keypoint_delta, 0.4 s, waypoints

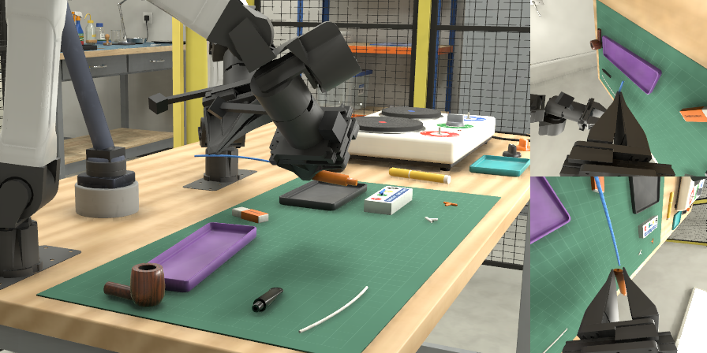R 57 214 1068, 44 68 59, 32 -73 61, 15. L -72 201 1142, 3 56 -83, 32 78 54, 2. Camera 322, 0 21 98, 100 -1 0

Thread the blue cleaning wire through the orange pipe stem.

R501500500500496505498502499 L501500500499497497502504502
